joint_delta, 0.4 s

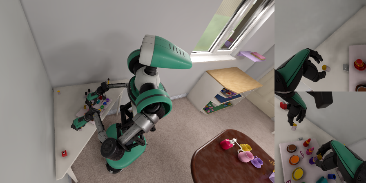R joints -16 14 -16 122 2 -63 13, 371 -133 81, 2 4 -100, 99 17 3, 16, tips 15 31 125, 24 61 126, 6 63 125, -10 42 58, -22 41 53. L joints 54 32 -93 101 13 -74 95, 445 63 62, 3 1 -100, -99 -16 -3, 35, tips 15 -22 124, 24 -72 125, 7 -72 126, -10 -40 66, -21 -39 59. Torso joints 355. Base. Camera 292 571 1019, -28 -66 -70, -96 16 23

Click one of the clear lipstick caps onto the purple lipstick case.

R499500500495499507500504t501497500i500503500m500502500r500500500l500499501 L500500500500500500500499t500500501i500500501m500500500r500500500l500500500 B500500500
